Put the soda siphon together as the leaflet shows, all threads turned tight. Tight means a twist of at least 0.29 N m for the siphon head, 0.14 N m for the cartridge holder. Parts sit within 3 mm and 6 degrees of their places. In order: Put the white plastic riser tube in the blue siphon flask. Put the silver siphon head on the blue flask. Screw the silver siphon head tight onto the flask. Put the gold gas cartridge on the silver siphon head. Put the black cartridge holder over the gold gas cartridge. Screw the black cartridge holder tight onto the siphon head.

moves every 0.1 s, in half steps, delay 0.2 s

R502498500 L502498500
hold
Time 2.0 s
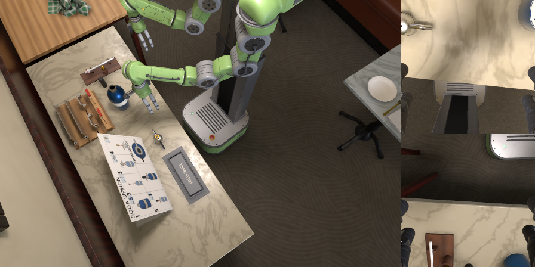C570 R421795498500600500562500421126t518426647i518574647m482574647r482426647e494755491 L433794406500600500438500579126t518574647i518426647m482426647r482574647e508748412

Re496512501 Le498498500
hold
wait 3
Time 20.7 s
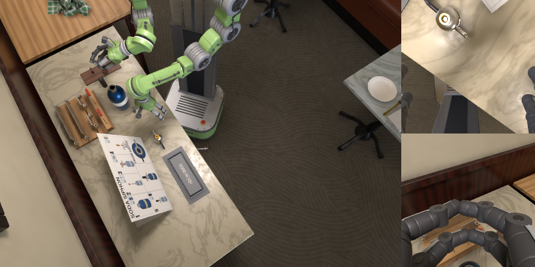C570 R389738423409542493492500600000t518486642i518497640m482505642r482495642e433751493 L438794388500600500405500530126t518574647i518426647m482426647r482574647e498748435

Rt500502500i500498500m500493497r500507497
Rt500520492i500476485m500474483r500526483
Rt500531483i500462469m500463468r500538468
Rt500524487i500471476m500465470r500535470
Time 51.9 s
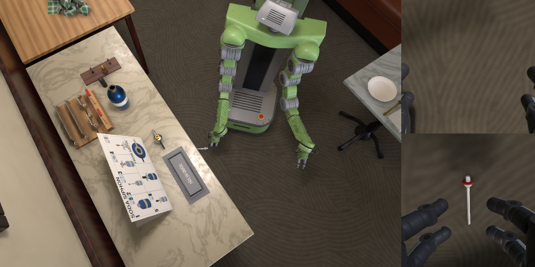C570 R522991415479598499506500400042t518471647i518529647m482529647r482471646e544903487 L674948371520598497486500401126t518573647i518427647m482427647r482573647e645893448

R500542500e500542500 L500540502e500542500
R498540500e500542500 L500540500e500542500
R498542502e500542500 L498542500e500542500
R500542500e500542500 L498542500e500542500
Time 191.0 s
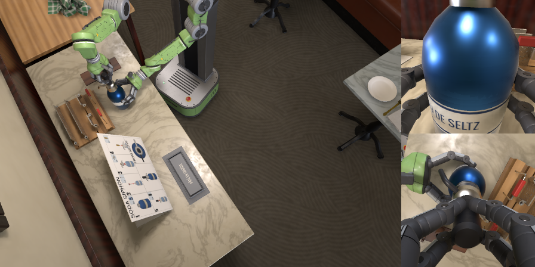C570 R388772423500600499439499421002t519491646i518509646m482509646r482491646e405736494 L390819424428517433432500573082t518550647i518452647m482452647r482550647e495773499

R499498504498538500500t499502499i500498499m500498499r500503498 Li498536494m498535494r498461493
Rt499501500m500499500r500502499 Li498536494m498535494r498461493
Ri500499500 Li498536494m498535494r498461494
Rt499501500m500500501r500502500 Li498535494m498535494r498461494
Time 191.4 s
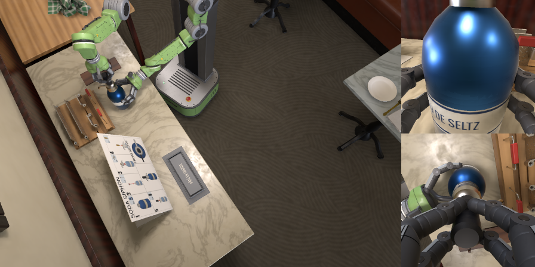C570 R388772423500600499406500466001t519491646i518508646m482507645r482491646e405736494 L390819424428517433432500573082t518550647i518452647m482452647r482550647e495773499

Rt499499500i500501500m500501500r500500499 Li498535494m498535494r498461494
Rt499494500i500506500m500507500r500495500 Li498536494m498535494r498461493
R501500504502496500500t499489500i500512500m500512500r500490500 Lt501478498i498536494m498535494r498461493
R501498504502494500500t499489500i500512501m500513501r500489501 Li498536494m498535494r498461493
R501498504500492500500t499490501r500490501 Li498536494m498535494r498461494
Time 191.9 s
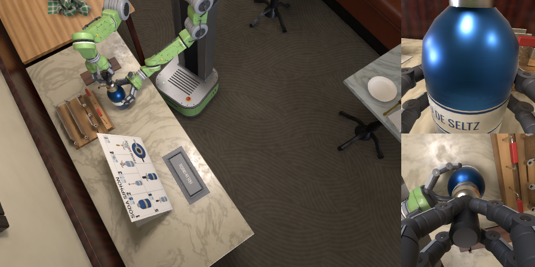C570 R388772423500600500406500466007t519488646i518511646m482511646r482488646e405736494 L390819424428517433432500573082t518550647i518452647m482452647r482550647e495773499

R501498506500486500500t499492501r500492501 Li498536495m498535494r498461494
R503500505500458500500t499493501r500493500 Li498536495m498535494r498461494
R503498503500422500500t500499500i500501500r500498500 Li498535494m498535494r498461494
R503496503500400500500t500502500r500501500 Lt500479499i499535494m499535494r499462494
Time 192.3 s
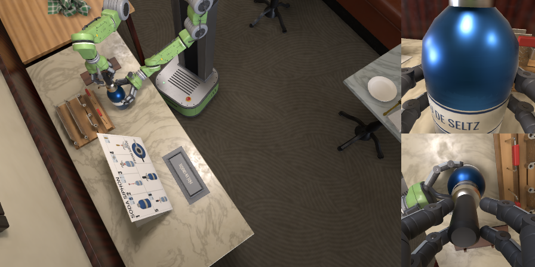C570 R388772423500600500410500457028t518477647i518521647m482521647r482477647e405736494 L390819424428517433432500573082t519550647i518451647m482452647r482550647e495773499

R501496504500394500500r500503500 Li499535494m499535494r499462494
R501498504500394500500 Li499535494m499535494r499462494
R501498504500394500500t500501500 Li499535494m499535494r499461494
R503498503500392500500 Li499536494m499535494r499461493
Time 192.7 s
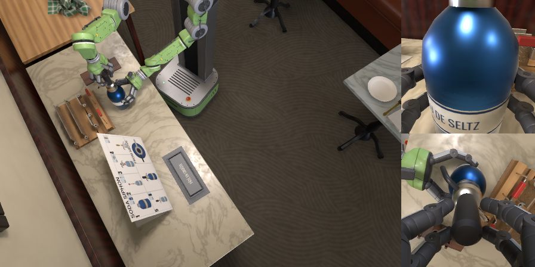C570 R388772424500600500461500408028t518478647i518521647m482522647r482478647e405735494 L390819424428517433432500573082t519550647i518451647m482452647r482550647e495773499

R501498504500392500500 Li499536494m499535494r499461494
R500498502500392500500 Lt500478498i499536494m499535494r499461494
R500498502500392500500 Li499536494m499535494r499461494
R503498503500394500500 Li499536494m499535494r499461494
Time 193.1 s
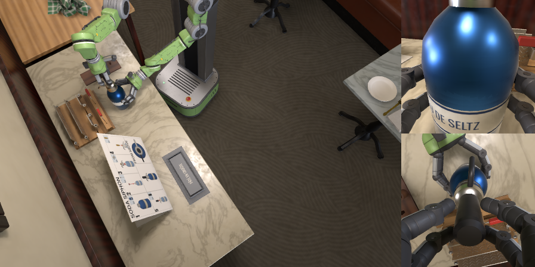C570 R388772423500600500539500408027t518479647i518522647m482522647r482478647e406734495 L390819424428517433432500573082t519550647i518452647m482452647r482550647e495773499

R501498504500394500500 Li499536494m499535494r499461494
R501498504500394500500 Li499536494m499535494r499461494
R501498504498392500500
R501498504498392500500
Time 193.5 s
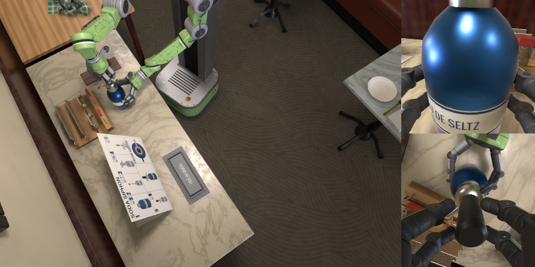C570 R388772423500600500593500463027t518479647i518522647m482522647r482478647e406733495 L390819424428517433432500573082t519550647i518451647m482452647r482550647e495773499

R501498504500394500500
R501498504500394502500
R502498502500392500500
R502498502500392500500
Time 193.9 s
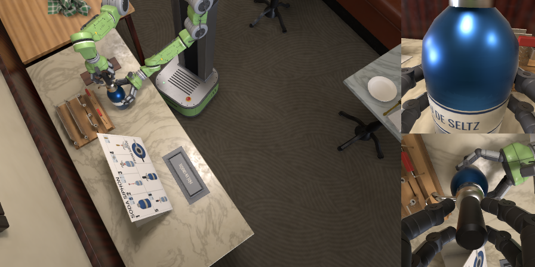C570 R388772424500600500587500549027t518479647i518522647m482522647r482478647e406730496 L390819424428517433432500573082t519550647i518451647m482452647r482550647e495773499

R500496502498394500500
R501498504498394500500
R501498504500394500500
R501498504500392500500
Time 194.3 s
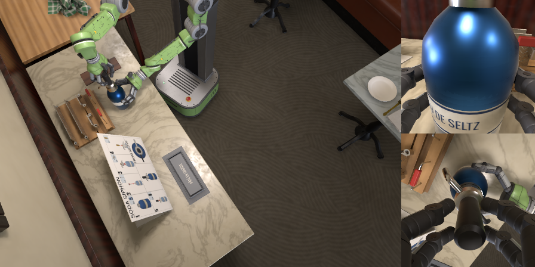C570 R388772423501600500535500594027t518479647i518522647m482522647r482478647e406728496 L390819424428517433432500573082t519550647i518451647m482452647r482550647e495773499

R501498504500392500500
R501498504500394500500
R500498502498394500500t500501500i500499500m500499500r500501500
R502498502498392500500t500505500i500494500m500495500r500505500
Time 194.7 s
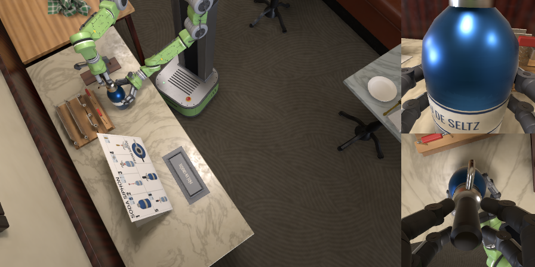C570 R388772424501600501458500591027t518479647i518522647m482522647r482478647e406724497 L390819424428517433432500573082t519550647i518451647m482452647r482550647e495773499

R501498504500392500500t500505500
R501498504500394500500t500505500i500494500m500495500r500505500
R500498502500394500500t500505500i500494500m500495500r500505500
R502498502500418500500t500505500i500494500m500495500r500505500
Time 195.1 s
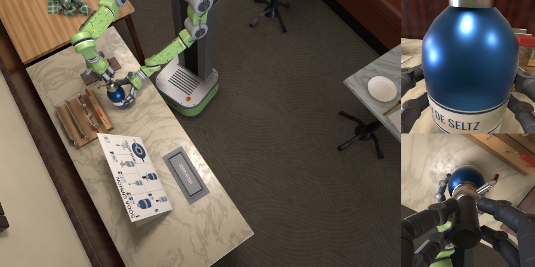C570 R388772424500600501403500524017t518484647i518516647m482517647r482483647e406719498 L390819424428517433432500573082t519550647i518451647m482452647r482550647e495773499

R501498504498458500500t500499500m500495500r500505500
R501498504498486500500t500503499i500495498m500496498r500505498
R499498504500496500500t500506497i500491496m500491496r500509496
R499498504500526500500t500507497i500492496m500492496r500509496
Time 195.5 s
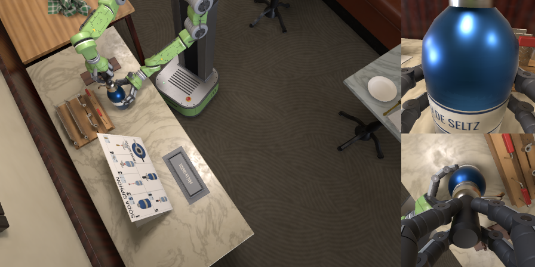C570 R388772423500600500401500485008t519487647i518510647m482512646r482487647e406718498 L390819424428517433432500573082t519550647i518451647m482452647r482550647e495773499

R499498504500570500500t500506497i500492496m500493497r500509496
R501496504500580500500t500507497i500490495m500493497r500510495
R500496502500560500500t500508496i500489494m500490495r500512494
R500496502500542500500i500489495m500491496
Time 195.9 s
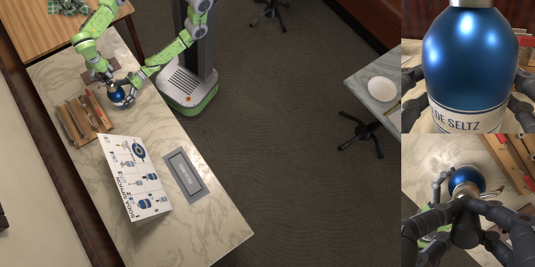C570 R388772424500600501401500516002t519489645i518508645m482508644r482490645e406719498 L390819424428517433432500573082t519550647i518452647m482452647r482550647e495773499

R501496504500536500500t499509497i500489495m500490496r500512495
R501496504498536500500
R499496504498536500500
R499496504500554500500i500488495r500513495
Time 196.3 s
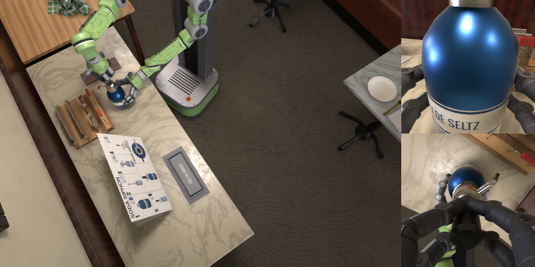C570 R388772423500600500413500550000t519491645i518507645m482507644r482491645e406721498 L390819424428517433432500573082t519550647i518452647m482452647r482550647e495773499

R500496502500582500500
R500496502500600500500
R500496502500608500500
R498496502500608500500t499509495i500487493m500488494r500513493
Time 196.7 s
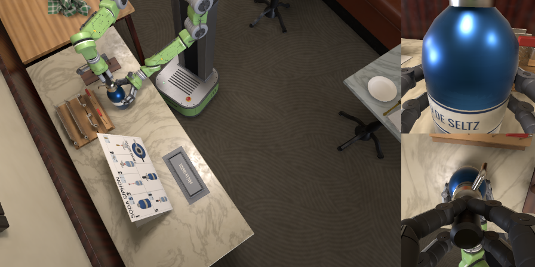C570 R388772423501600500452500588000t519491646i518507645m482507644r482491645e406724497 L390819424428517433432500573082t519550647i518452647m482452647r482550647e495773499

R499498504500608500500t499511495i500485493m500486494r500515493
R501498504500608500500
R501496504500608500500
R500496502500608500500
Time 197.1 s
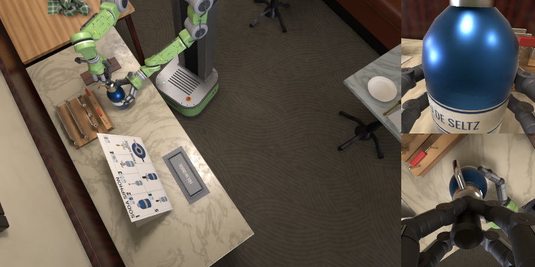C570 R388772423501600500520500598000t519491645i518507645m482507644r482492645e406727497 L390819424428517433432500573082t519550647i518452647m482452647r482550647e495773499

R498498502500608500500t499509496i500487494m500488495r500514494
R498498502500608500500i500488494m500489495r500512494
R499498504500608500500t499508497i500489495m500490495r500511495
R499498504500608500500t500507497i500490495m500491495r500510495
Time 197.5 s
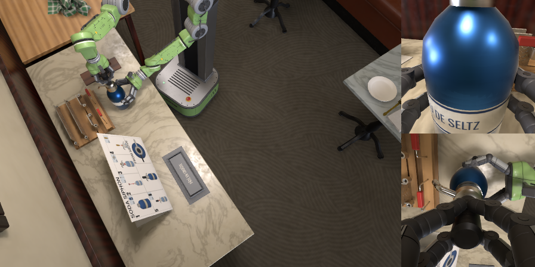C570 R388772423500600499589500545000t519491645i518507645m482507645r482492645e406731496 L390819424428517433432500573082t519550647i518452647m482452647r482550647e495773499

R499498504502608500500i500491496m500492496r500509496
R498498502500608500500t499505498m500492497r500508497
R498498502500608500500t499505498i500492496m500493497r500507497
R499498504500608500500
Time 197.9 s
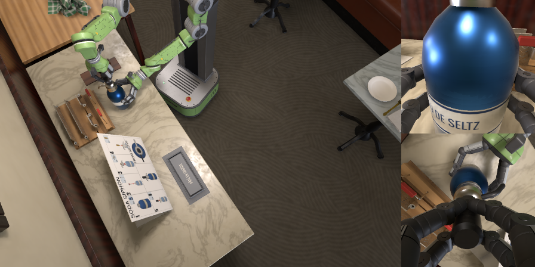C570 R388772423500600500595500468000t519492646i518508645m482508645r482492645e406733495 L390819424428517433432500573082t519550647i518452647m482452647r482550647e495773499

R499498504500608500500i500492497m500493497
R499498504500608500500t499504498i500492497r500506497
R499498504500610500500
R499498504500610500500i500492497m500494497
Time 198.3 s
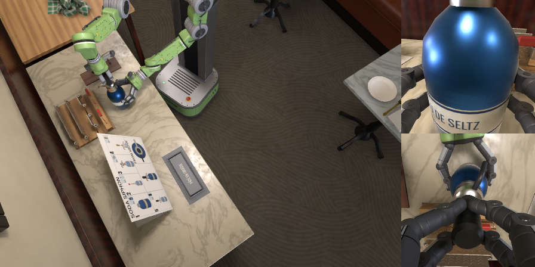C570 R388772423500600500543500410001t519491646i518508646m482508645r482492646e406735495 L390819424428517433432500573082t519550647i518452647m482452647r482550647e495773499

R499498504500608500500m500493497
R499498504500608500500t500505498m500492497
R499498504500608500500i500491496m500491496r500507496
R499498504500608500500t499506497r500508496
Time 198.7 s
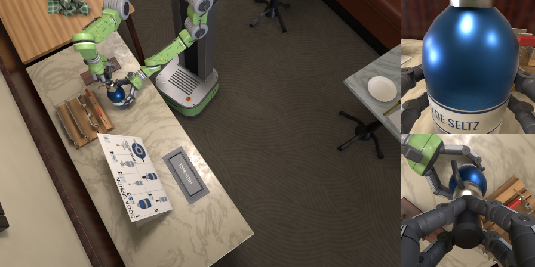C570 R388773423500600500464500407001t519491646i518508646m482508645r482491646e406735494 L390819424428517433432500573082t519550647i518452647m482452647r482550647e495773499

R499498504500608500500
R499496504500580500500
R499496504500538500500t499507497i500489495m500491496r500510496
Rt499508496i500488494m500489495r500511495
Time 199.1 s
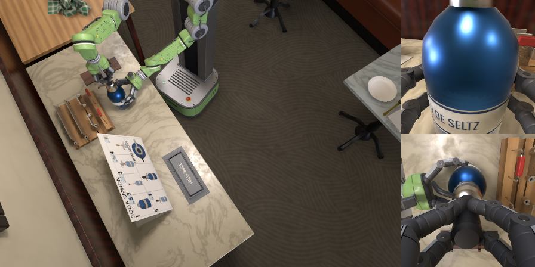C570 R388773423500600501414500449001t519491646i518507645m482507645r482491645e405736494 L390819424428517433432500573082t519550647i518452647m482452647r482550647e495773499

Rr500512495
Rt499508497i500489495m500490495r500511495
Rt500504499i500495498m500495498r500505498
R501496504500498500500t500499500i500501500m500501500r500499500
R501496504498496500500
